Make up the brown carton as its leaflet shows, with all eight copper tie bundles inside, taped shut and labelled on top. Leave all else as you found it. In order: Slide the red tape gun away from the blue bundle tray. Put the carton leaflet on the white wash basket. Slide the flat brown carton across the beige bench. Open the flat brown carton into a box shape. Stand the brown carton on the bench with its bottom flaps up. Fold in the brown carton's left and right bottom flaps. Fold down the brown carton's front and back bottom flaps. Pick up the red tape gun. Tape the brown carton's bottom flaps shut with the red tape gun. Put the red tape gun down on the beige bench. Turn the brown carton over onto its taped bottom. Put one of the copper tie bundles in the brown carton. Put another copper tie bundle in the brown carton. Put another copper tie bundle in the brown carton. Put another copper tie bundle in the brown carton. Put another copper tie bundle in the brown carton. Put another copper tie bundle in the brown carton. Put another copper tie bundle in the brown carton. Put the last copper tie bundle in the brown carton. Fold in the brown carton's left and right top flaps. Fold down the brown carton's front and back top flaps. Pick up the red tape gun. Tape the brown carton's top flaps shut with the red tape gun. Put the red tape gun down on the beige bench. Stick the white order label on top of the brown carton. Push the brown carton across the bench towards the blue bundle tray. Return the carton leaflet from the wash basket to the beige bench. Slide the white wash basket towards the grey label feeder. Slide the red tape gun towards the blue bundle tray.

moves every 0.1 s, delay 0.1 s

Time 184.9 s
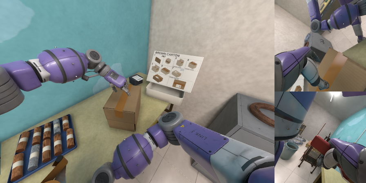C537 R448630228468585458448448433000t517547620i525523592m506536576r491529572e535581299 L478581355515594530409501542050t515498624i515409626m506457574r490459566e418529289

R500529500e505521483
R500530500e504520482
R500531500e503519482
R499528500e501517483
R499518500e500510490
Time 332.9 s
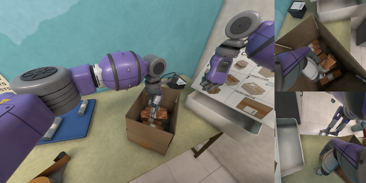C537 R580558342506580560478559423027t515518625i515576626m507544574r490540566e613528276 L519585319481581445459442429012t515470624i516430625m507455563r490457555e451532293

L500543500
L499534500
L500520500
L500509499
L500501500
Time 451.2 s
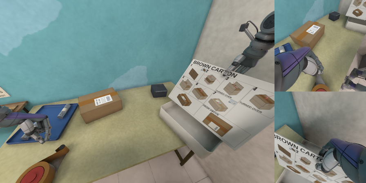C537 R613554356448585493577550540014t515531624i521561625m504559625r488557622e613519276 L409592294534583456476462411000t511458625i519450624m506456568r490458560e375538221

Rt500503500i500495500m500495500r500494499
Rt500503500i500495500m500495500r500499499
Rt500504500i500495500m500495500
Ri500495500
Rt500504501i500496500m500500499
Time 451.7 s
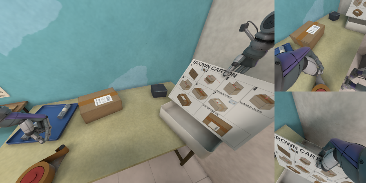C537 R613554356448585493577550540002t515536624i521553626m504552626r488554621e613519276 L409592294534583456476462411000t511458625i519450624m506456568r490458560e375538221

Rt500504499i500497499m500497499
Rt501517493i499490495m500493497r500498499
Rt503528486i498483491m501489495r500497499 Li500501500
Rt504532483i498481490m501489493r501496499
Rt504531484m501488494
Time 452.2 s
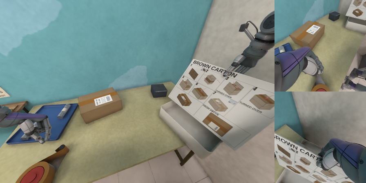C537 R613554356449585492577550540000t516539624i522551625m504551626r487552621e613519276 L409592294534583456476462411000t511458625i520449624m506456568r490458560e375538221

hold
hold
Rr500497499
hold
hold
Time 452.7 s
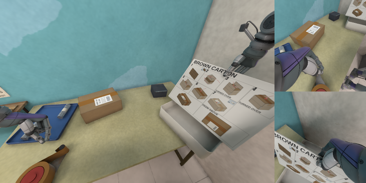C537 R613554356449585493577550540000t516539623i521551625m505551626r488552621e613519276 L409592294534583456476462411000t511458625i520449624m506456568r490458560e375538221

hold
hold
Li500502499
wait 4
Ri498481491m500488493r500496498
hold
hold
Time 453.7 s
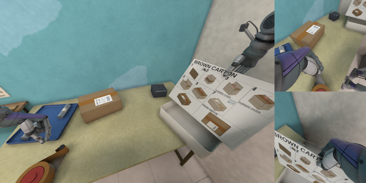C537 R613554356449585493577550540000t516539623i521551625m504551626r488551621e613519276 L409592294534583456476462411000t511458625i520450624m506456568r490458560e375538221

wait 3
R500499500
hold
hold
R500492500
R500486500
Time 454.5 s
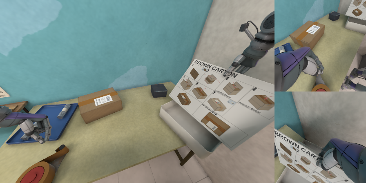C537 R613554356448585493577550540000t515539623i520551625m502550625r487550621e613519276 L409592294534583456476462411000t511458625i520450624m506456568r490458560e375538221

R499481500
R499480499
R500477499
R500476500r501499500
R499475500
